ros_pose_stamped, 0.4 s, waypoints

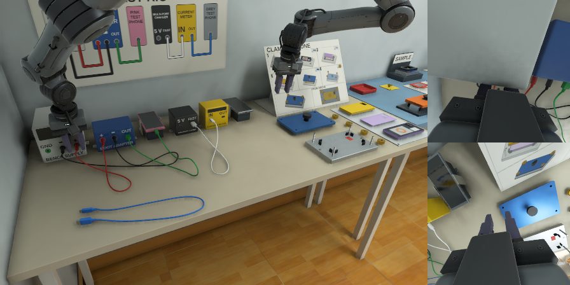R 172 -256 148, 13 -11 -99, -65 -76 -1, 29. L 533 411 56, 19 -9 -98, -43 -90 0, 29. Base. Camera -297 722 543, 54 -66 -52, -77 -64 1
right_pose: {position: {x: 0.1721, y: -0.2559, z: 0.1478}, orientation: {x: 0.935, y: -0.345, z: 0.081, w: 0.027}}
right_gripper: {position: 0.0289}
left_pose: {position: {x: 0.5327, y: 0.4112, z: 0.0559}, orientation: {x: 0.970, y: -0.220, z: 0.101, w: 0.023}}
left_gripper: {position: 0.0287}
base: {forward: 0.0000, left: 0.0000, turn_left: 0.000}

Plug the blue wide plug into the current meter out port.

right_pose: {position: {x: 0.1721, y: -0.2554, z: 0.1483}, orientation: {x: 0.936, y: -0.343, z: 0.081, w: 0.027}}
left_pose: {position: {x: 0.5122, y: 0.4201, z: 0.1059}, orientation: {x: 0.970, y: -0.220, z: 0.101, w: 0.023}}
base: {forward: 0.0000, left: 0.0001, turn_left: 0.000}
